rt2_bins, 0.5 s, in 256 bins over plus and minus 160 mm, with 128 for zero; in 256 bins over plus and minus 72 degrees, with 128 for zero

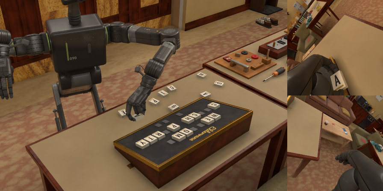R 367 -360 216, -1 0 -100, 99 -15 -1, 96, tips 15 -12 123, 21 106 124, 4 106 125, -13 107 122, -28 104 102. L 589 134 92, 12 5 -99, -28 96 1, 40, tips 15 -16 124, 23 -72 126, 6 -72 125, -10 -42 56, -22 -41 51. Base. Camera 1721 -274 996, -78 30 -55, 36 93 0

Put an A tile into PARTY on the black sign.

0 128 128 128 128 128 128 0 128 128 128 128 128 128 128 128 128 128 128 128 128 128 128 166 155 138 118 123 197 186 128 128 128 128 128 128 128 128 128 128 128 128 128 128 128 128 128 128
